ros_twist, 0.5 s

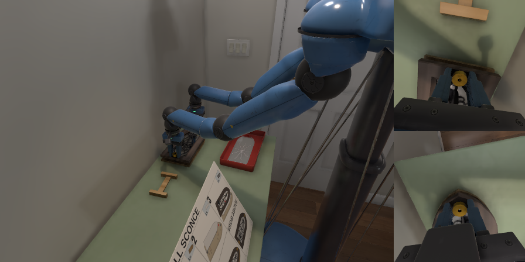R 631 -296 58, 0 0 -100, -100 -6 0, 31. L 624 -2 57, 0 0 -100, 100 6 0, 31. Base. Camera 137 811 766, 35 -78 -53, -92 -38 -4

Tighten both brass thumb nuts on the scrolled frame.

right_twist: {linear: {x: 0.001, y: 0.000, z: 0.000}, angular: {x: 0.00, y: 0.00, z: 1.49}}
right_gripper: {position: 0.021}
left_twist: {linear: {x: 0.001, y: 0.000, z: 0.000}, angular: {x: 0.00, y: 0.00, z: 1.49}}
left_gripper: {position: 0.020}
cmd_vel: {linear: {x: 0.000, y: 0.000}, angular: {z: 0.000}}
